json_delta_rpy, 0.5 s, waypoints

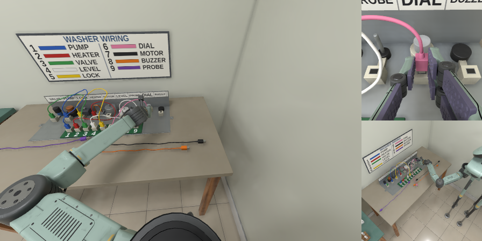R 896 140 67, 87 1 -50, 0 -100 -1, 17. Base. Head -5 42. Camera 239 -7 554, 74 -6 -67, -9 -100 0

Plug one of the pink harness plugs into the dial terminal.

{"arm": {"position": {"x": -0.5, "y": -0.1, "z": -17.8}, "rotation": {"roll": -0.3, "pitch": 0.7, "yaw": 0.0}, "grip": 0.00}, "base": {"forward": -0.1, "left": 0.2, "turn_left": 0.0}, "head": {"pan": -0.1, "tilt": 0.0}}
